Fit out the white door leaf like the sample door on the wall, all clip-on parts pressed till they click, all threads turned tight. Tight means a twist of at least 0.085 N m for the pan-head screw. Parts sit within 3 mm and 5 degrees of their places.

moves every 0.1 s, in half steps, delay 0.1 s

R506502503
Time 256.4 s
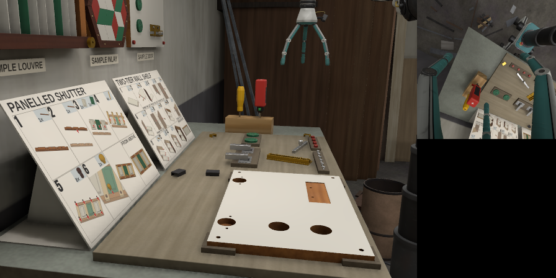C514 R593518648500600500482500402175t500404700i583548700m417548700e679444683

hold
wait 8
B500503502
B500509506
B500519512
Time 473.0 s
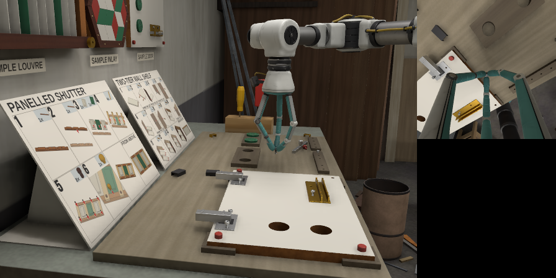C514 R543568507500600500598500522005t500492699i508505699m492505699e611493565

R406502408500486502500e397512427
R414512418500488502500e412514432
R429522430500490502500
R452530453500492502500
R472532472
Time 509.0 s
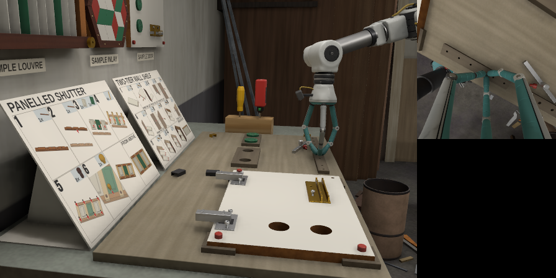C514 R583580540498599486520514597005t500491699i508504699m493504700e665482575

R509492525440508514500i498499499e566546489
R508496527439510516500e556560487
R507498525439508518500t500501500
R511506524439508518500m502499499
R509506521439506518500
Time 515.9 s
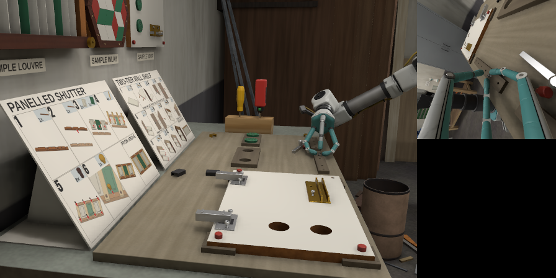C514 R585581545472539412512592537017t500486700i514507700m488508699e678515569

R500458498
R501438496i499498499m500499500
R501424496m499500500
R501420496m499500500
R500426498
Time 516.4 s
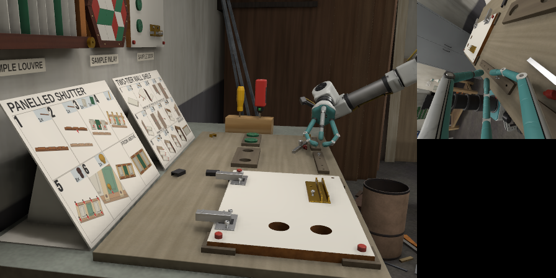C514 R585572545472540412512592538015t500486700i513508699m489507699e681511569

R501444496
R501468496
R501486496
hold
hold
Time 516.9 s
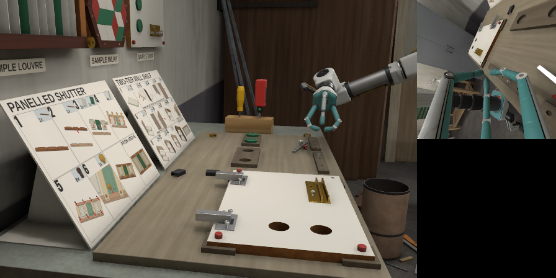C514 R585562545472539412512592538016t500486700i513507699m488507699e683507569

hold
R499498496
R502498488505496495500e490502503
R503496476512492486500e485494506
R509496463523484477500e481480509
R513500451537480469500e472466514
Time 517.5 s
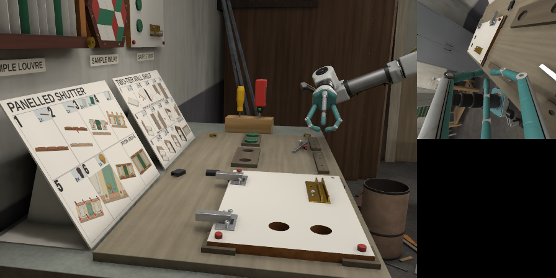C514 R585562544475542413514591540016t500486700i513507699m488507699e683507569

R517504450552478463500e468456516
R518508456564482460500e463448517
R515508468576486464500e459444517
R506508483582490473500
R494502499585496483500e454446512
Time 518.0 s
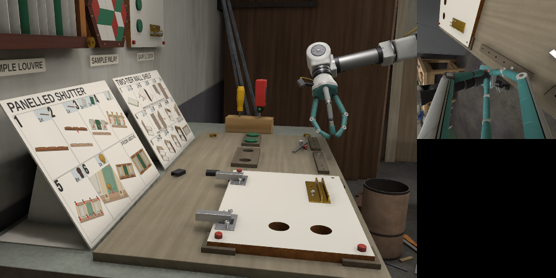C514 R591566536504579439528558577016t500486700i513507699m488507699e678497572

R485498510583500495500
R474492517574504504500
R468484516563504511500
R470484514547504512500
R479486507531502512500
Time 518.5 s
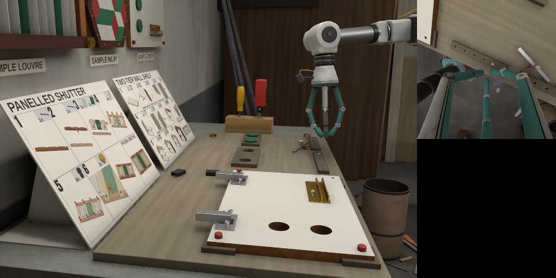C514 R586567542504599490529508595016t500486700i513507699m488507699e669487574

hold
hold
R500498500502500500500
hold
R500498498
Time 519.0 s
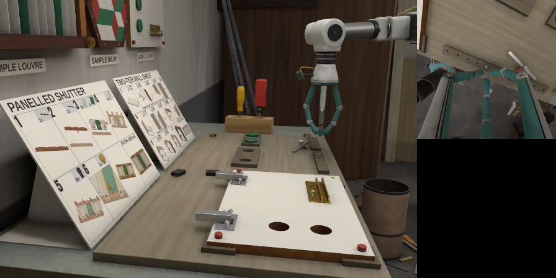C514 R584565544500600500530500595016t500486700i513507699m488507699e667486574

Rt500502500m501499500
R505510497500506500500t500504499i496498499m504497499
R506528497500514500500t500501500i499500500m500499500
R508544499500522500500i499499500m500500501
R508550499500526500500i500500501m499501501
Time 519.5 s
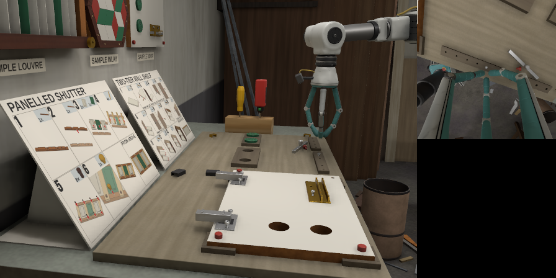C514 R584568544500600500534500594011t500488699i511507699m490506699e667486574

R508546499500524500500
R508536497500518500500
R506522499500512500500
hold
hold
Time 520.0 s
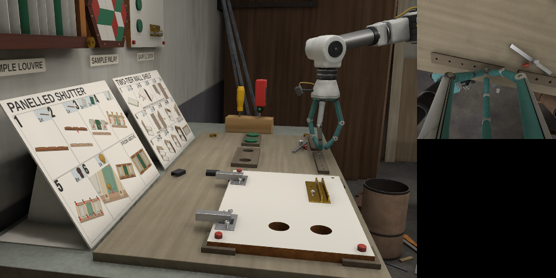C514 R586577544501600500547500588012t500488699i511506700m489506700e667485574

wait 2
R499500496
R495504495e494510501
R493508495
R493510495
R493510495
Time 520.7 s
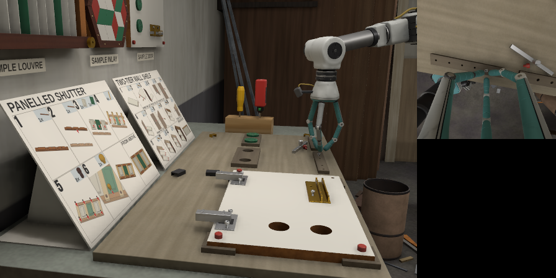C514 R585578544500600500548500588012t500488699i511506700m489506700e666486574

R495510495
R496510497
R500510498
R502512498
hold
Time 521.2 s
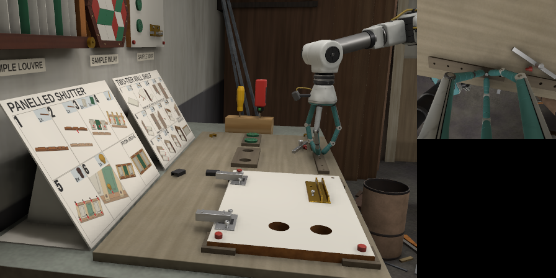C514 R584581543501600500548500588012t500488699i511506700m489506700e664486575

R500504498
R500498498
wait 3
Rm501499499
hold
Rt500502500i499499500m502499500
Rt500505500i496497500m503498500
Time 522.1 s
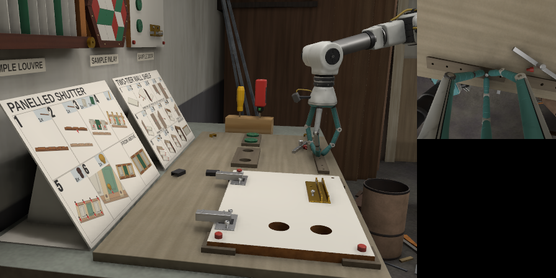C514 R584582543501600500548500588011t500488700i510506700m490506699e664486575

Rt500505500m504498500
Rt500505500i495497500m504498500
Rt500503499i496497498m504498499
Rt500503498i495497497m504497498
hold
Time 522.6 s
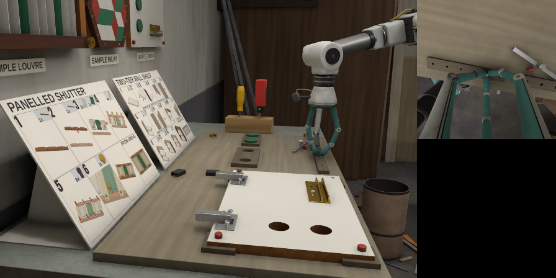C514 R584582543500600500548500588006t500492700i508505700m492505700e664486575

Rm504498498
Ri496497499
hold
hold
R500490498
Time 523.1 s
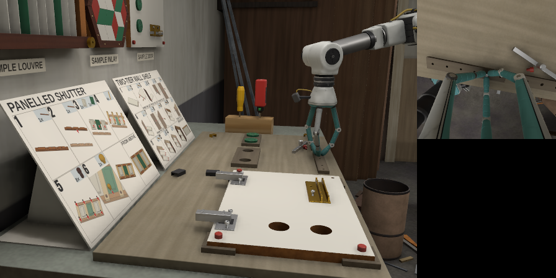C514 R584582543501600500548500588005t500491699i508505699m492504699e664486575

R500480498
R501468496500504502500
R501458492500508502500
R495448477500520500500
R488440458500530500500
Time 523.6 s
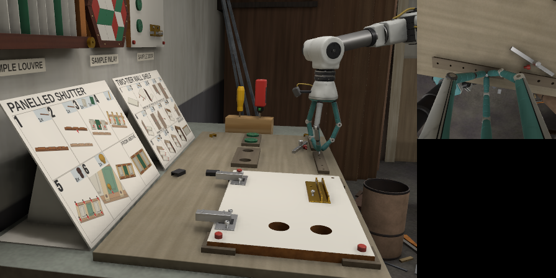C514 R583578543500600500549500587005t500491699i508505700m492504699e665486575

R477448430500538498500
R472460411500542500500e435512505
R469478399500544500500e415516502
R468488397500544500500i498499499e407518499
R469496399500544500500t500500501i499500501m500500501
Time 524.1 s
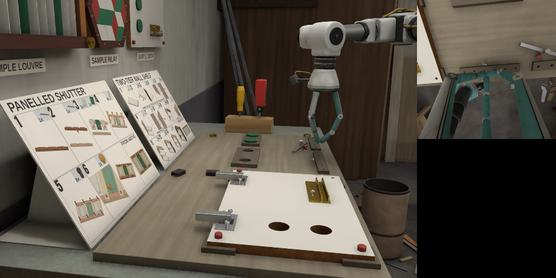C514 R578568527500600500573500568001t500493698i506503699m494503698e655487575

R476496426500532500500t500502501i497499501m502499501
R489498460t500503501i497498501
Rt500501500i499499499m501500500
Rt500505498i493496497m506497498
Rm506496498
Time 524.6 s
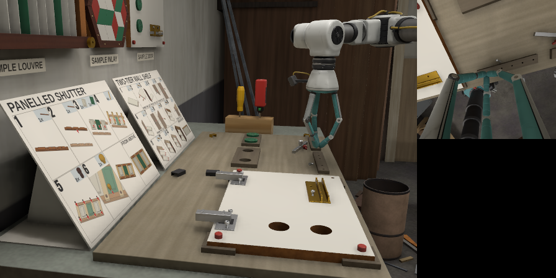C514 R574568516500600500584500555000t500494700i505503700m494504700e640489575

hold
R501502504500498500500t500505498i493496497m506496497
R500516518500492500500
R499532536500484500500
R497548548500478500500
R497556550500476500500t500505499
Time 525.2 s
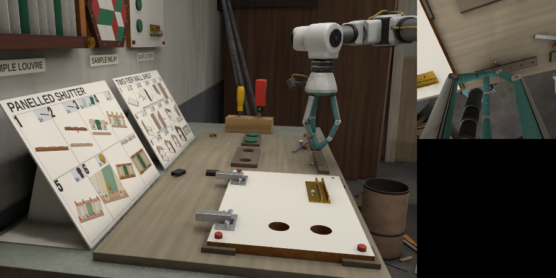C514 R574571519500600500581500558000t500495699i505503700m495503699e642489575

R497552540502480502500
R499540524502484502500
R501520510
R502508502500496500500
hold
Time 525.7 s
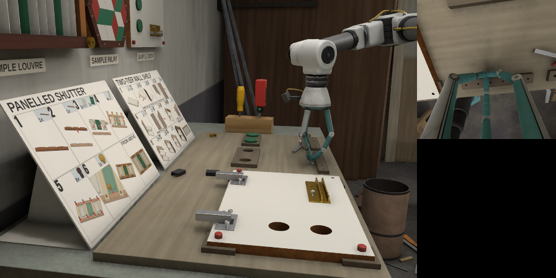C514 R573580526500600500573500568000t500495700i505503700m495503699e645488575

R502498498
hold
Rt500504498
hold
hold
R505496497
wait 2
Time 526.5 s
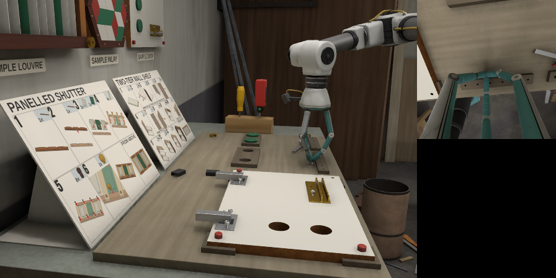C514 R573581527500600500572500569000t500494699i505503700m495503699e645488575

hold
hold
R500500500
R500506500
R500510500
R502512498
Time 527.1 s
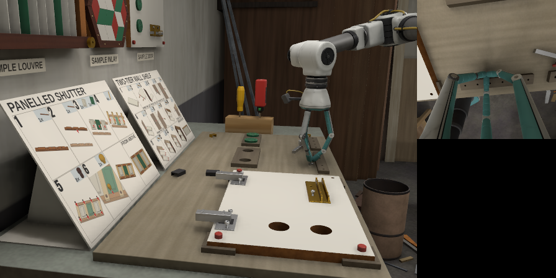C514 R573582527500600500572500569000t500494699i505503700m495503699e645488575

R502508498i494497498
R502498498t500505498i492496497m508496497
Rt500520491i474485486m526485487
Rt500533483i459476473m541476474
R502496498t500537480i454474467m546473468
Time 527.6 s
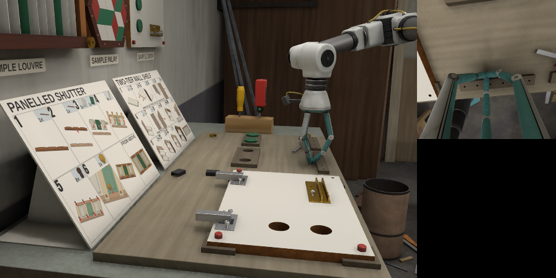C514 R573583527500600500572500569000t500496698i504503699m496502699e644487575

Rt500535480m545474468
Rt500533481
Rt500530483i458475469m543475470
Rt500521489i466480478m534480478
Rt500513494i476485486m525486486
R499498496t500491503i503500501m499501501
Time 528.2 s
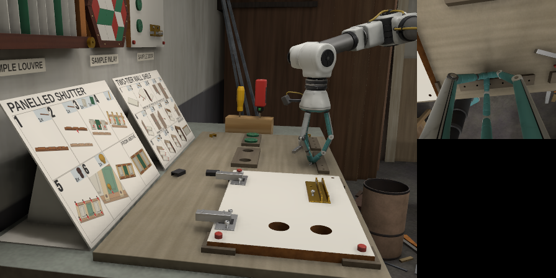C514 R573582527500600500572500569000t500499695i503504699m496503699e645487575

R497498494m499501501
R493498489t500493502
R492498487t500497501
R490498486
R490498486
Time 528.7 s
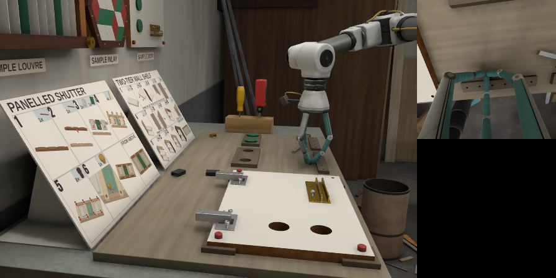C514 R572583525500600500572500569004t500489699i506504700m494504700e643488575

R491498489t500506497i489494494m512493494
Rt500521490i471483483m530483483
R501492496t500532483i457476470m543476470
R504484499t500525487i463481476m537480475
R513480496t500516493i473486484m527485483
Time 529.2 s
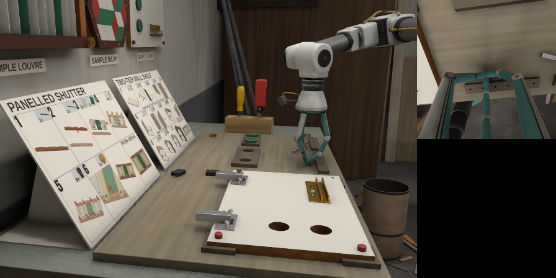C514 R570582524500600500572500569000t500496694i504501698m497501698e640488574

R523480493t500506498i483491491m517490490
R523484491t500498502i493497497m507496497
Rt500493503i500501500m500501500
Rt500495502i500501500m500501500
hold
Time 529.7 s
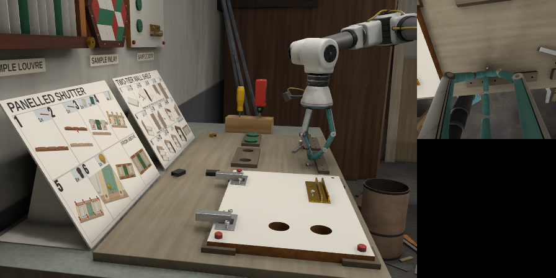C514 R573579523500600500572500569001t500490697i506501698m495501698e643488575

Rt500510496i486493493m514492493
Rt500525489i470483481m531483481
Rt500533483i459478471m541477470
Rt500524489i467483479m533482478
Rt500515494i477488487m524487486
Rt500506498i487493494m514492493
Rt500498501i498498499m503498498
Rt500494502i503502501m498501501
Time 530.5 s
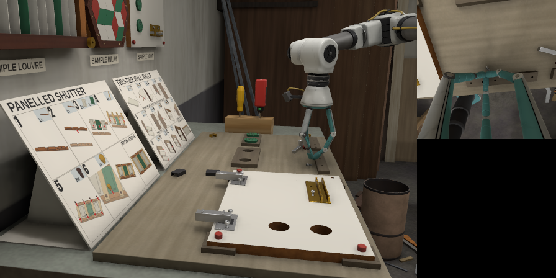C514 R573579523500600500572500569000t500492695i504500696m496500697e643488575

Rm498501501
Rt500499501i500501500m501500500
Rt500516494i480489490m520489489
Rt500530486i463480477m537480476
Rt500530485i461479474m539479473
